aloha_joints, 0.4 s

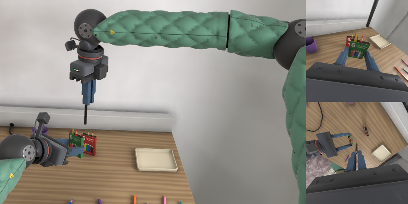R joints -38 134 38 90 -57 82 16, 808 -430 237, 0 0 -100, 17 -99 0, 7. L joints 71 4 -67 81 -92 42 157, 819 -386 92, 9 -92 -39, -100 -9 0, 48. Torso joints 463. Camera 180 185 697, 49 -74 -46, -79 -60 13
[1.244, 0.071, -1.171, 1.405, -1.603, 0.738, 2.747, 0.44, -0.665, 2.338, 0.670, 1.579, -1.000, 1.428, 0.287, 0.06, 0.463]

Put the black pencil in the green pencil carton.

[1.244, 0.070, -1.172, 1.404, -1.604, 0.737, 2.748, 0.41, -0.672, 2.349, 0.667, 1.635, -0.995, 1.383, 0.423, 0.07, 0.463]
